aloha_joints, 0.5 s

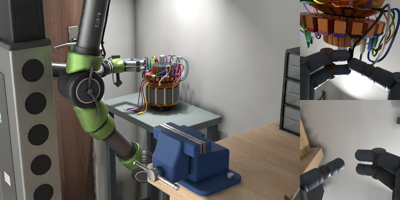R joints 4 -22 62 -141 -57 66, 390 -283 -1, 100 7 0, -7 100 1, 14, tips 0 -16 130, 12 15 131, -12 15 131. L joints 2 -30 106 -131 -21 44, 482 209 187, 93 -37 2, 37 93 -1, 0, tips 0 6 128, 12 -9 132, -12 -5 130. Torso joints 665. Base. Camera -619 -1354 672, 55 77 -32, 81 -59 -1
[0.035, -0.522, 1.847, -2.280, -0.375, 0.766, 0.00, 0.000, 0.006, 0.128, 0.012, -0.009, 0.132, -0.012, -0.005, 0.130, 0.077, -0.389, 1.084, -2.461, -0.991, 1.159, 0.11, 0.000, -0.016, 0.130, 0.012, 0.015, 0.131, -0.012, 0.015, 0.131, 0.665, 0.000, 0.000, 0.000]

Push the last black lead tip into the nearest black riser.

[0.037, -0.511, 1.810, -2.336, -0.393, 0.823, 0.00, 0.000, -0.011, 0.114, 0.012, 0.007, 0.121, -0.012, 0.007, 0.122, 0.077, -0.389, 1.084, -2.461, -0.991, 1.159, 0.11, 0.000, -0.016, 0.130, 0.012, 0.015, 0.131, -0.012, 0.015, 0.131, 0.665, 0.000, 0.000, 0.000]
